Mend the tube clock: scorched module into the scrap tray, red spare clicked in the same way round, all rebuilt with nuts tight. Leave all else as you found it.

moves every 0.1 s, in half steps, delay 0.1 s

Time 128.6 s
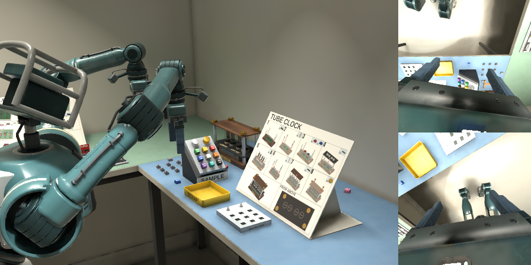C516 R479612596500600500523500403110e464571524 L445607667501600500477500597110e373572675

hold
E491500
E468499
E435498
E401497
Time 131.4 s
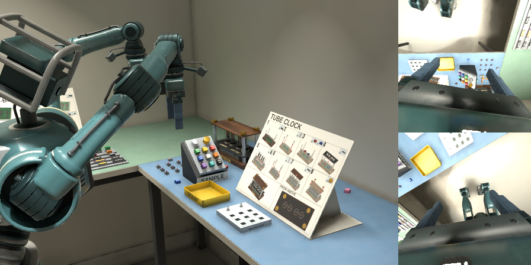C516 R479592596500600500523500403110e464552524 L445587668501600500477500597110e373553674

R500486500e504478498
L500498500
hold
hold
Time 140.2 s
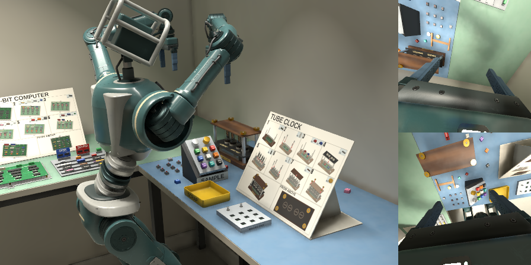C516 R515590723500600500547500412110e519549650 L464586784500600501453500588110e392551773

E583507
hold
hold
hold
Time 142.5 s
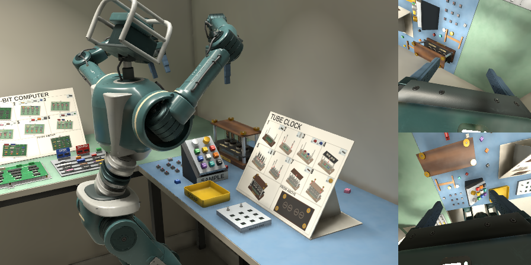C516 R515591723500600500547500412110e519549650 L456593788528593478449534579110e377576780

L527526479482510482500
L537522472482514482500e530578530
L547520468485522482500e542574529
Re500500500 L554518464490530482500e555564527
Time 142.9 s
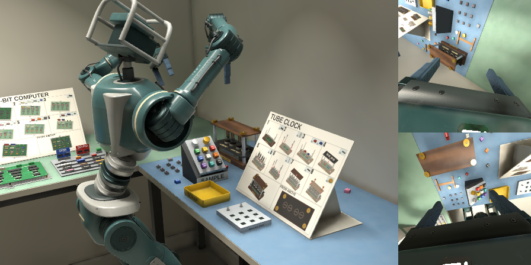C516 R515590723500600500547500412110e519549650 L462598783538585463461551577110e381592785

L561516462497538480500e563552527
L565516461504548479500e569538524
L568522464511556475500e573526520
L567524468519562473500e569512516
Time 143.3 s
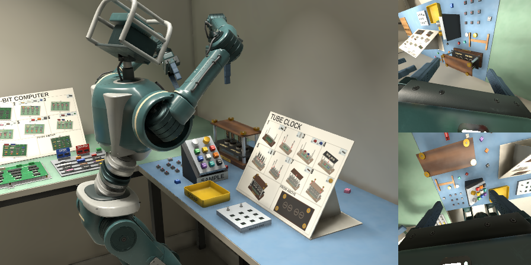C516 R515591723500600500547500412110e519550650 L475602775536579451495554584110e394603791

L564526471523566475500e569500513
L561526473526566475500e566486510
L557526475528568475500e561480507
L552526476530568476500e558474505
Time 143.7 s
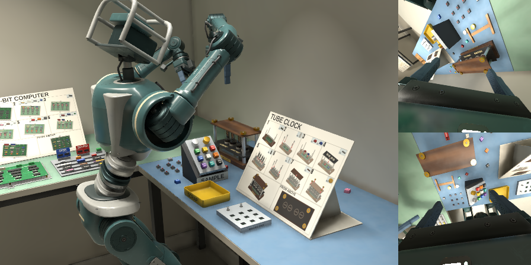C516 R515591723500600500547500412110e519550650 L490608768525583450551532580110e413603794

L548524478531566480500e557470503
Re500496500 L544520482531564483500e554466497
L538518485530562485500e547462496
L534516489530560487500e544458493
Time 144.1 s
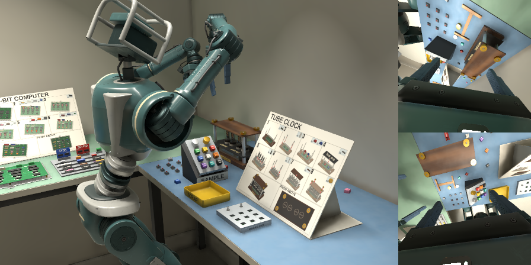C516 R515591723500600500547500412110e519549650 L499612764516590459583511555110e422598794

L530514496530556490500e537456492
L525510500530552493500e537456489
L523506503527550496500e533456487
L518504507525546497500e527460487
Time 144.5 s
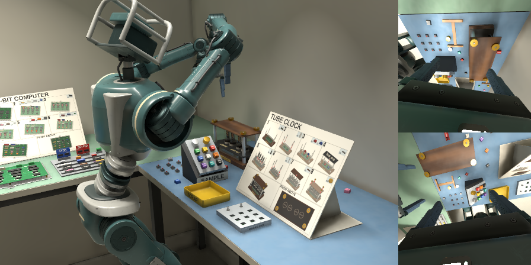C516 R515591723500600500547500412110e519549650 L505615764507597476599497513110e432586791

L514502511524540499500e521460487
L511500514523536500500e516462487
L510500513518530502500e513466487
L507498513516526502500e511472489
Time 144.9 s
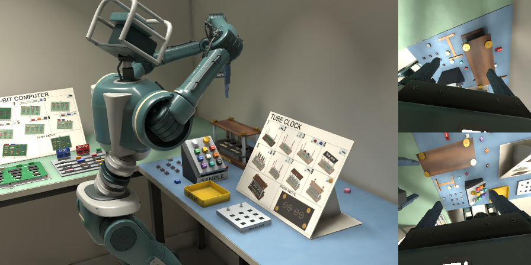C516 R515590723500600500547500412110e519549650 L508615766503599490599496488110e436580789

L506498511513520501500e509478492
L504496510510516501500e507484493
L501498507507510501500e503486494
L501498504506506500500
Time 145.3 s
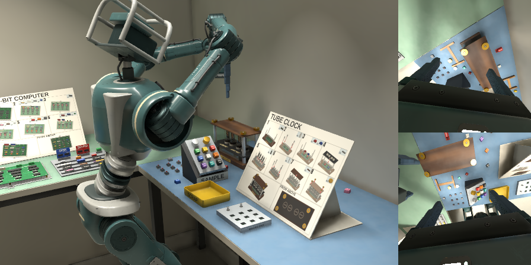C516 R515591723500600500547500412110e519549650 L509615768500600499596500473110e438574787

hold
hold
R511514503500536500494 L500512500500502500487
R523526506500574500488 L500524500500504500473
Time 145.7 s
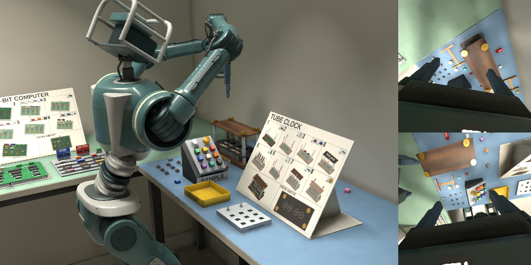C516 R515591724500600500545500411110e519549650 L509615768500600500596500472110e438574787

R528534506500590500500 L499532501499506501500
R528532506500590500492 L499534501499506501464
R527532504500590500500e494498503 L500538500500506500500
R525532506500590500494e493496504 L500540500500508500469
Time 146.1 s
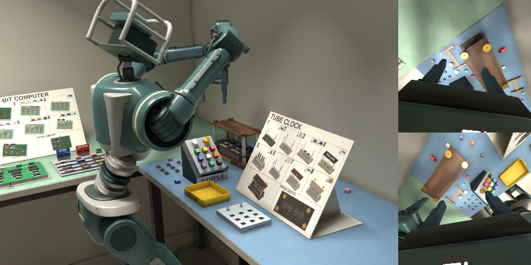C516 R521598725500600500482500402092e519550650 L509622769500600500595500468078e438577788

R527532507500590500500e494498506 L499536499500508500500
R527532507500590500495e496500507 L500532500500506500476
R528532506500590500500e494502508 L500530500500504500500
R528532506500590500494 L500524500500504500500
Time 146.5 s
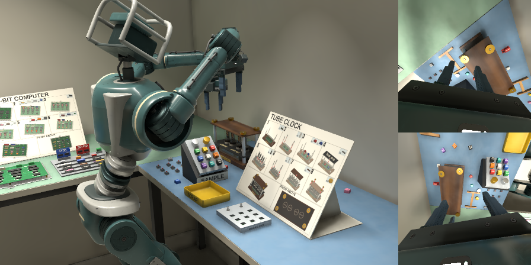C516 R526605726500600500425500434081e518550652 L509629769500600500593500463042e437580789

R525532506500590500500 L500514500
R525532506500590500494 L500504500
R528532506500590497500
R527532507500590497494e506514511
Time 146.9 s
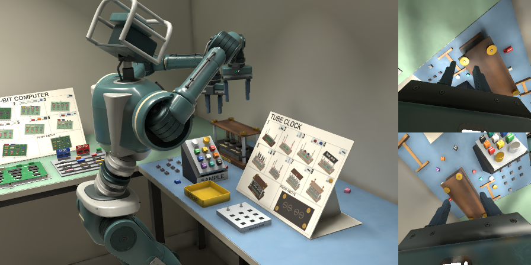C516 R532611727500600500400500495069e518551654 L509632768500600500592500462040e438581789

R525532506500590500500e516524507
R528532506500590500494e517526509
R528532506500590500500e517526509 L500500500
R525532506500590500494e514526509
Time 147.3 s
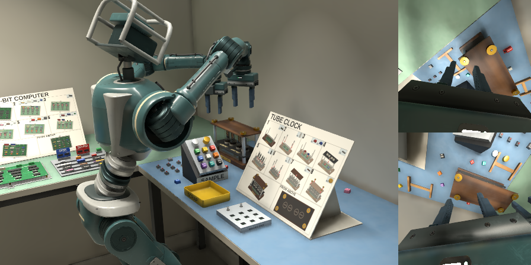C516 R538618728500600500418500557057e520555656 L509632768500600500592500462040e437581789

R525532506500590500500e514528509
R527532507500590500495e513528510
R527532507500592500500e514530509
R527532504499592499494e514532509
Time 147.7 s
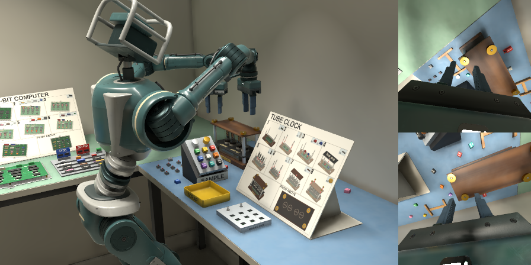C516 R545626730500600500479500598046e524563659 L509632768500600500592500462040e437581789

R527532504499590499500e514534509
R525530506500584500500
R516520504500552500500
R504506501500520500500
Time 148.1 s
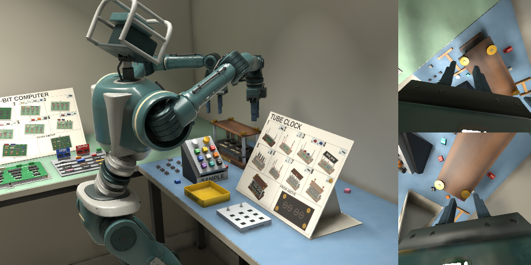C516 R550632731500600500534500594040e525568661 L509632769500600500592500462040e437581789

hold
hold
hold
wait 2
R500504500500534500500e506508497 L500504500500536500500
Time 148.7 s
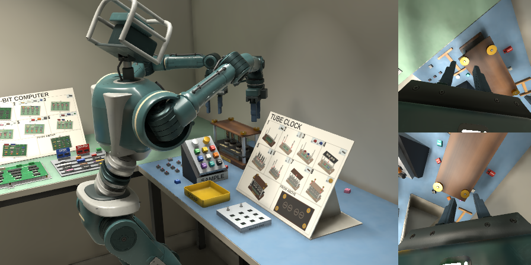C516 R549632731500600500536500593040e525568661 L509632768500600500592500462040e437581789

R503508500499568499497 L500508500500570500497
R503510500499582499500 L500510500500584500500e499506501
R501508501500584500500e504504499 L499510501499586499497e499504499
R500510500500584500500e506506497 L499508501497586500500e499506501
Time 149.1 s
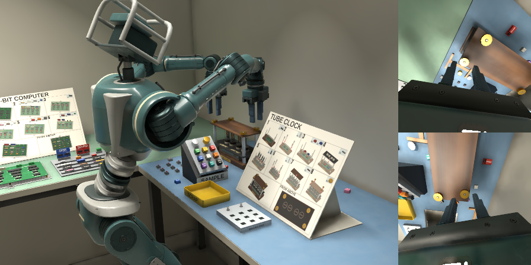C516 R550633731500600500574500567037e525569661 L509633769500600500564500423037e438582789

R503512500500582500500 L500510500499584501500e501508501
R503516500500574500500 L500516500500578500500
R500522500500566500500 L500522500500568500500
R500528500500554500500 L500528500500554500500
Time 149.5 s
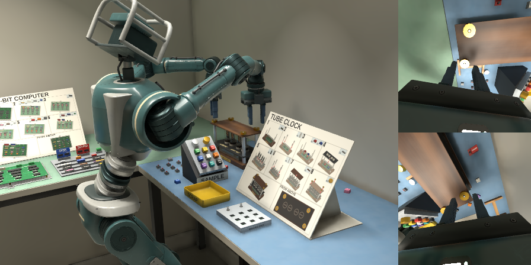C516 R550637731500600500599500511037e526570661 L509637769500600500505500400037e437585790

R500526500500542500500 L501528499499542499500
R501516499500524500500 L500518500500524500500
L500506500500508500500
hold
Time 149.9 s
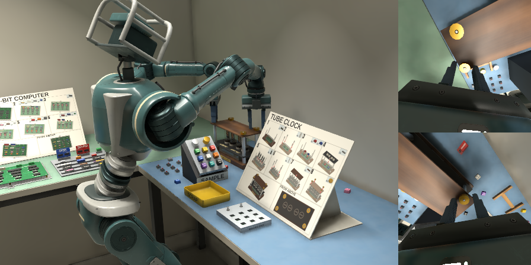C516 R550641731500600500600500491037e526571662 L509641769500600500485500401037e437587790

hold
L500500500500500500500
R500500500
R500502500500500500493 L500500500500500500493
R499506501 L500502500
R497510500500500500479 L500504500500500500482
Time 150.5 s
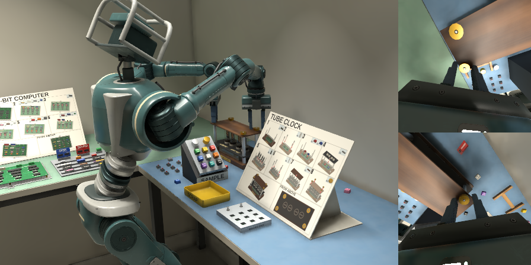C516 R550641731500600500600500491031e526571662 L509641769500600500485500401030e438587790

hold
hold
hold
R500504500500492500500 L499502501500492500500
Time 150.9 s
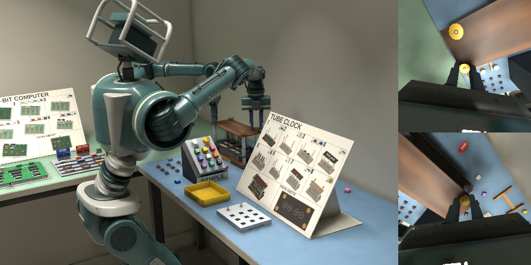C516 R550642731500600500600500491023e526571662 L509641769500600500485500401024e438587790

R500504500500454500500 L499502501500454500500e497494500
R500504500500410500500 L500502500500412500500
R500504500500390500500 L500502500501390501500
R500504500500384500500 L500502500501386501500e503490497
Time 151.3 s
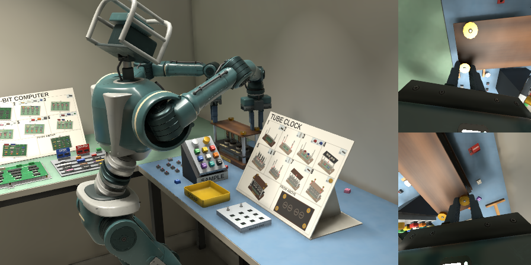C516 R550642731500600500591500542022e528573661 L509641769500600500537500407022e437587790

R500504500500384500500 L500502500503384500500
R500504500500384500500 L501502501503386500490
R500504500500384500500 L501502501501386501500e501494499
R500504500500384500500 L501502501501386501500
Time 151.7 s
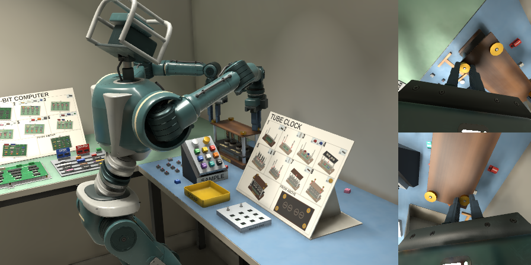C516 R550642731500600500539500592022e529575660 L509641769500600500590500456022e437585790

R500504500500384500500 L501502501501386501500
R500504500500384500500 L499502501501386501500e503490497
R500504500500384500500 L499502501503386500500
R500504500500384500500 L499502501501386501500
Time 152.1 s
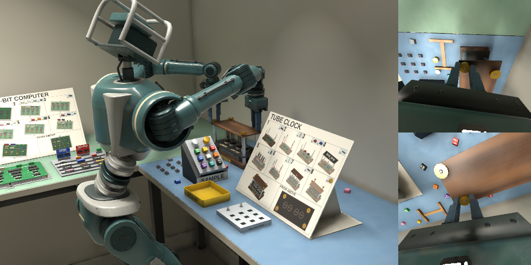C516 R550642731500600500448500586022e531578659 L509641768501600500589500546022e437583790

R500504500500384500500 L499502501501384501500e499492499
R500504500500384500500 L499502501501384501500
R500504500500384500500 L499502501501386501500
R500504500500384500500 L499502501501386501500e500488497
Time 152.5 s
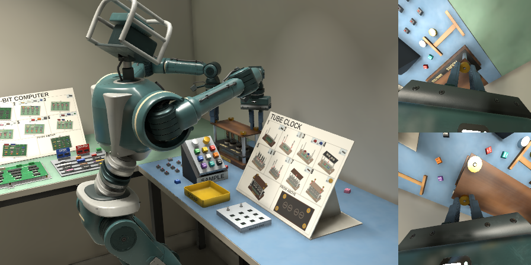C516 R550642731500600500404500529022e532580659 L509641769500600500534500594022e437582789

R500504500500384500500 L499502501501386501500
R500504500500384500500e503506500 L499502501501386501500
R499504501499384501500 L499502501501386501500
R499504501499384501500 L499502501503386500500e500488497
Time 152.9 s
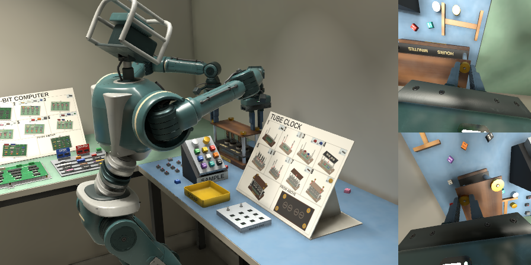C516 R550642731500600500414500448022e533582658 L509641769500600499454501589022e437580789

R499504501500384500500 L499502501503386500500
R499504501501384501500 L500502500501386501500
R499504501501384501500 L500502500501386501500e501488496
R499504501501384501500 L500502500501386501500
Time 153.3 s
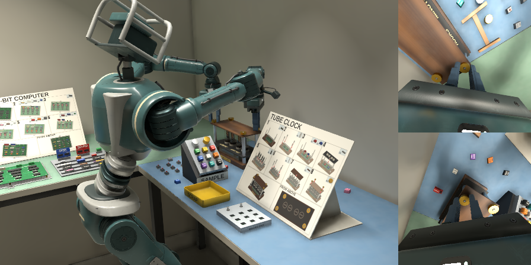C516 R550642731500600500491500400022e534584658 L509641769501600500401501515022e437578788

R499504501500384500500 L500502500501386501500
R499504501500384500500 L500500500501386501500e503486494
R499504501500384500500 L500500500501386501500
R499504501499392501500 L500502500501392501500
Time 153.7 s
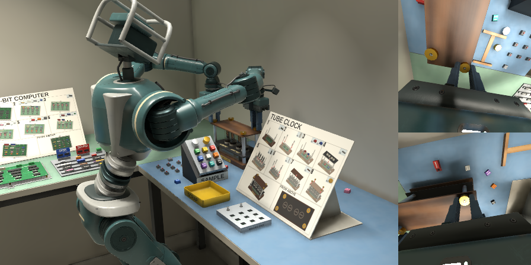C516 R550642731501600500560500420022e534586658 L509641769500600500417500445022e437576788

R499504501499430501500 L500502500500432500500
L500502500500474500500
R499504501500494500500
hold
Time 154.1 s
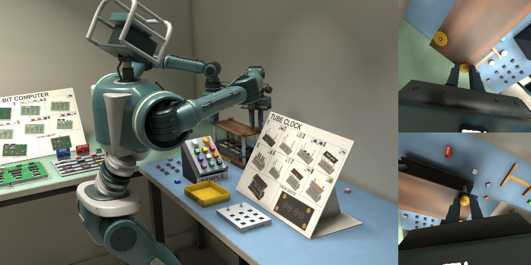C516 R550642731500600500587500451022e534587658 L509641769500600500446500416022e437575787

hold
R499504501500544500510 L501502501500546500510e501498499
R500504500500590500500 L501502501500592500500
R499504501500610500500e497488497 L500500500500610500500
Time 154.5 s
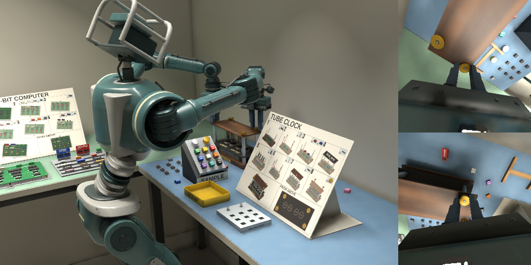C516 R550642731500600500575500434026e534587658 L509641769500600500429500430029e437575787

R500500500500612500500 L500500500500612500500
R499498499500612500500 L500500500499612501500
R500500500500612500500 L500500500499612501500e500508503
R501500501500612500500 L500500500497610500500
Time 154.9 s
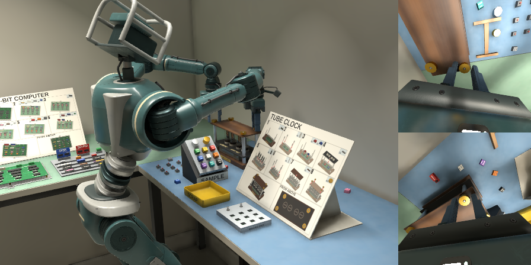C516 R550642731500600500493500400032e534584658 L509641769500600500401500514032e437578788

R500500500500612500500 L500500500499612499500
R500500500500612500500 L500500500500612500500e501508501
R500498500500612500500 L500500500500612500500
R500500500500612500500 L500500500499612501500
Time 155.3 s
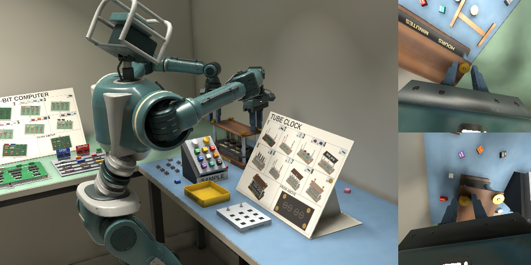C516 R550642731500600500429500430032e533583658 L509641769500600500434500576032e437580789

R500500500500610500500 L500502500499612501500e501506501
R500500500499610499500 L500500500500610500500
R500500500500612500500 L500500500500610500500
R500500500500612500500e493486504 L500500500499612501500e500508503
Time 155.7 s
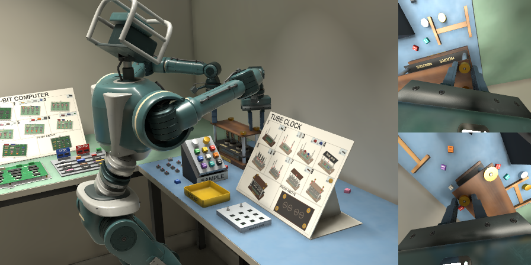C516 R550642731500600500400500503032e533582658 L509641769500600500510500599032e437581789

R501500499500612500500 L501500501499612501500
R500500500500612500500 L500500500499612499500
R500500500500612500500 L500500500499612499500e499506501
R499500501500612500500 L500500500499612501500
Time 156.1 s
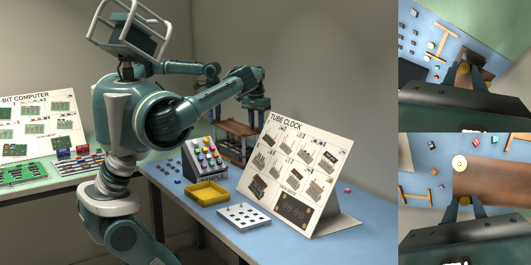C516 R550642731500600500434500576032e532579659 L509641769500600500580500561032e437584790

R500500500500612500500 L501500499499612501500
R500500500499610501500 L500500500500610500500e499504501
R500500500499610501500 L500500500499610499500
R500500500499612499500 L500500500499612499500
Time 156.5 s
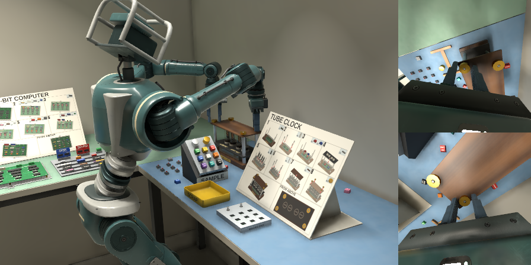C516 R550642731500600500510500600032e530577659 L509641769500600500599500484032e437585790

R500500500499612499500 L500502500500612500500e503504500
R500500500500612500500 L500500500500612500500
R500500500500610500500e487482504 L499500499499612501500
R500500500500610500500 L500500500499612501500
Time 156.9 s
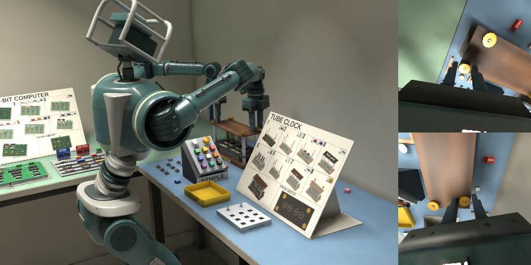C516 R550642731500600500585500552032e528574661 L509641769500600500547500411032e437586790

R500498500500604500500 L500500500499604499500
R500500500500566500500 L500500500499566499500e500500500
R500500500500526500500
hold
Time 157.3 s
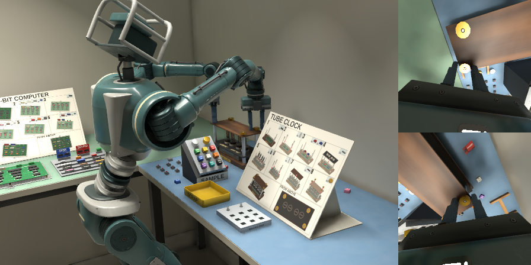C516 R550642731500600500600500505032e527572661 L509641769500600500499500400032e437587790

L500500500500500500500
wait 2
R500500500500454500482 L500500500500454500482
R500500500500408500500 L500500500500408500500
R500500500500388500500 L500500500501388501500e501494499
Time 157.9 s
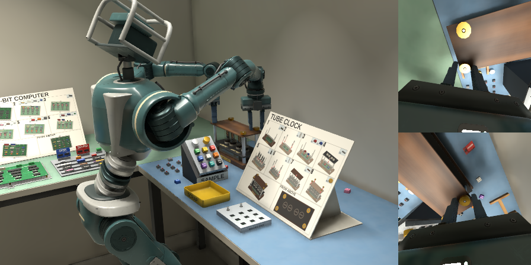C516 R550642731500600500596500527027e528573661 L509641769500600500520500402024e437587790

R500500500500388500500 L500500500503388500500
R500500500500388500500 L500500500503388500500e499490499
R500500500500388500500 L500500500501388501500
R500500500500388500500 L500500500501388501500e499490499
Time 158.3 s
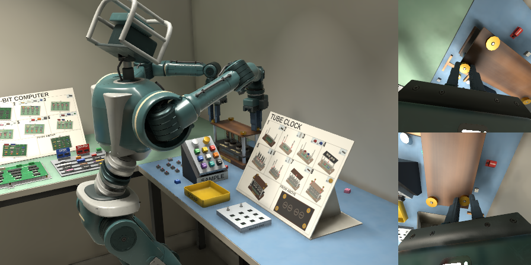C516 R550642731500600500546500589023e530576660 L509641769500600500585500448022e437585790

R500500500500388500500 L500500500501388501500
R500500500500388500500 L500500500501388501500
R500500500500388500500 L500500500501388501500e503490497
R500500500500388500500 L500500500501388501500
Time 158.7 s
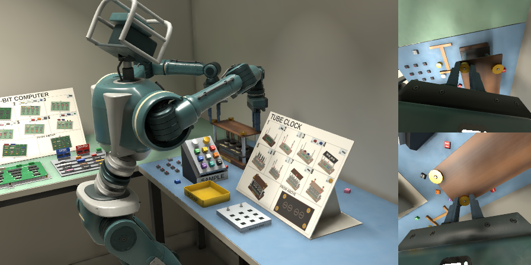C516 R550642731500600500477500597023e531578659 L509641769500600500599500517022e437585790

R500500500500388500500 L500500500501388501500
R500500500500388500500 L499500501501386501500e500488497
R500500500500388500500 L500500500501388501500
R500500500500388500500 L500500500501388501500
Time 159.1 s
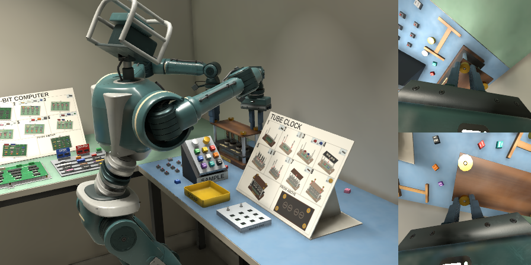C516 R550642731500600500413500549023e532580658 L509641769500600499555500584022e437582789

R500500500500388500500e501504501 L500500500503388500500
R500500500500388500500 L499500501503388500500e500488497
R500500500500386500500 L499500501503388500500
R500500500500388500500 L500500500503388500500
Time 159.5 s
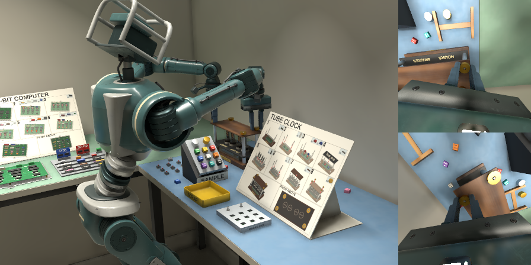C516 R550642731500600500405500470023e533582658 L509641769500600500476500597022e437581789

R500500500500388500500 L500500500501386501500e501486496
R500500500500388500500 L500500500501388501500
R499500501500388500500 L500500500501388501500
R499500501500388500500 L500498500503388500500
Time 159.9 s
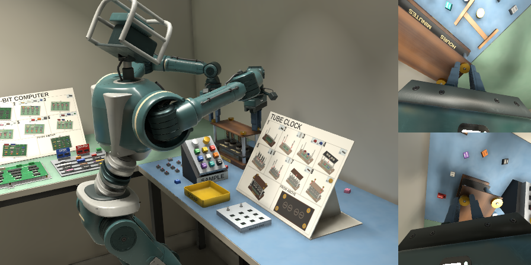C516 R550642731500600500467500406023e533584658 L509641769500600499408500539022e437578788

R499500501500386500500 L500498500503388500500e501486496
R500500500500386500500 L500498500501388501500
R500500500500388500500 L500498500500388500500e500482494
R500500500500388500500 L500498500501388499500
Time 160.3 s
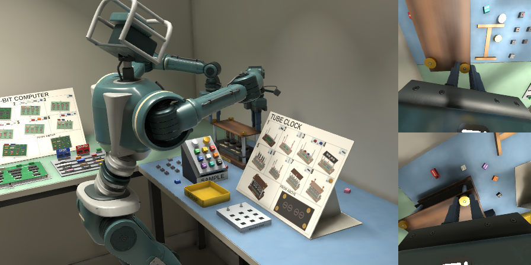C516 R550642731500600500538500407023e534585658 L509641769500600500405500469022e437577788

R499500501500396500500 L500498500503394500500
R499500501500434500500 L500498500501432501500
R500500500500474500500
L500500500500496500500
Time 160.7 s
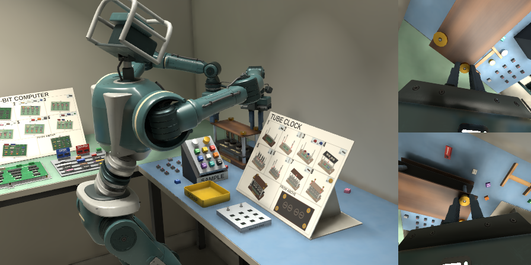C516 R550642731500600500588500452023e534587658 L509641769500600500447500415022e438575787

hold
hold
R499500501500546500510 L500500500500546500510
R499500501500592500509 L500500500500592500500e497506503
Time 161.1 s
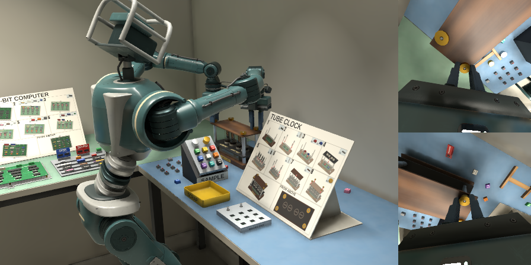C516 R550642731500600500587500452023e534587658 L509641769500600500446500416022e438575787

R500500500500612500500 L499500501500612500500
R501500499500612500500e497486503 L501498501497612500500
R501500499500612500500 L500500500499612501500
R500500500500612500500 L500500500500612500500e500508503
